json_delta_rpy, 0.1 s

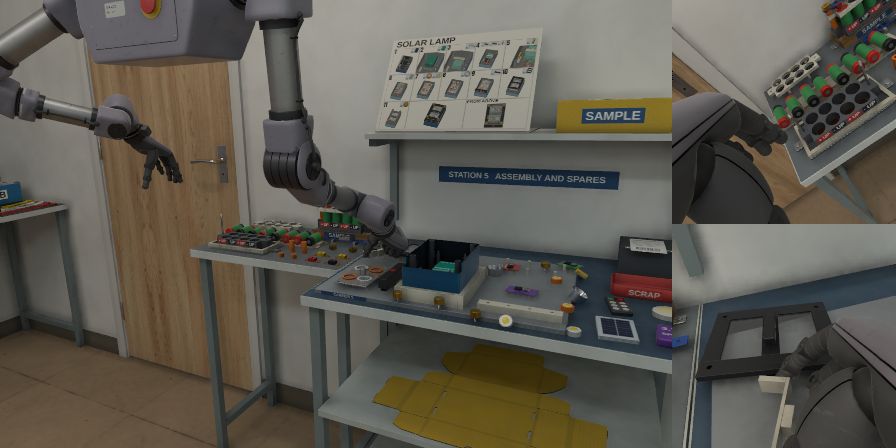R 502 -203 42, 30 56 -77, 85 -53 -5, 44, tips 14 5 124, 24 84 125, 5 44 65, -12 41 57, -27 38 53. L 274 360 248, 0 0 -100, -100 0 0, 96, tips 15 12 123, 26 -105 124, 5 -106 125, -16 -106 122, -40 -102 103. Base. Camera -745 -742 451, 86 46 -23, 47 -88 -3

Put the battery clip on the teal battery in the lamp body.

{"right": {"position": {"x": -2.5, "y": -6.3, "z": 5.2}, "rotation": {"roll": -2.2, "pitch": 0.7, "yaw": 3.2}, "grip": 0.31, "middle": {"middle_x": 0.0, "middle_y": 1.0, "middle_z": -0.7}}}
